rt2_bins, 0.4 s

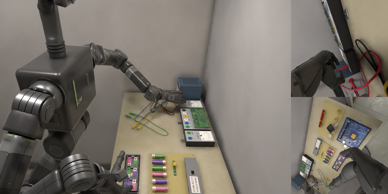R 302 -264 252, 19 94 -29, 23 -33 -92, 96, tips 15 -12 123, 21 106 124, 4 106 125, -13 107 122, -28 104 102. L 461 500 74, 34 85 -39, -93 38 1, 9, tips 17 -30 107, 18 -65 108, 6 -43 74, -10 -40 66, -21 -39 60. Base. Camera 441 -748 835, -13 84 -52, 99 16 1

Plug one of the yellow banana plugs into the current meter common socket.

0 128 128 128 128 128 128 0 128 128 128 128 128 128 128 128 128 128 128 128 128 128 128 83 83 127 58 161 120 231 128 128 128 128 128 128 128 128 128 128 128 128 128 128 128 128 128 128
